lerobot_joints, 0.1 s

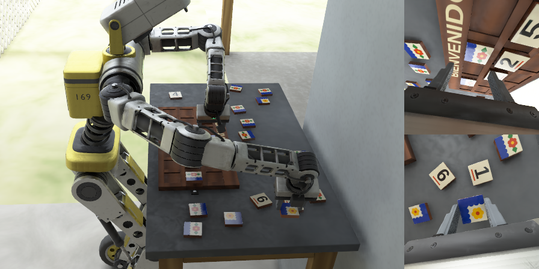R joints 97 55 -113 59 123 -75 -87, 525 -392 891, 4 35 -94, 100 -10 0, 50. L joints 96 1 -107 98 95 -100 4, 344 30 887, 1 46 -89, -100 2 0, 70. Torso joints 380. Base. Camera 165 -1304 1740, 9 83 -55, 100 -9 4
{"right_j1.pos": 96.6, "right_j2.pos": 55.0, "right_j3.pos": -112.9, "right_j4.pos": 59.3, "right_j5.pos": 123.4, "right_j6.pos": -75.0, "right_j7.pos": -87.4, "right_grip.pos": 45, "left_j1.pos": 95.7, "left_j2.pos": 1.5, "left_j3.pos": -106.9, "left_j4.pos": 98.1, "left_j5.pos": 95.2, "left_j6.pos": -99.9, "left_j7.pos": 4.0, "left_grip.pos": 64, "t1.pos": 379.9, "forward.pos": 0.0, "left.pos": 0.0, "turn_left.pos": 0.0}

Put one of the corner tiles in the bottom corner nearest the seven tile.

{"right_j1.pos": 100.9, "right_j2.pos": 59.6, "right_j3.pos": -112.8, "right_j4.pos": 76.0, "right_j5.pos": 119.0, "right_j6.pos": -72.3, "right_j7.pos": -75.4, "right_grip.pos": 37, "left_j1.pos": 97.5, "left_j2.pos": 7.7, "left_j3.pos": -107.0, "left_j4.pos": 102.1, "left_j5.pos": 94.1, "left_j6.pos": -100.3, "left_j7.pos": 0.4, "left_grip.pos": 65, "t1.pos": 379.8, "forward.pos": -0.1, "left.pos": 0.0, "turn_left.pos": 0.0}
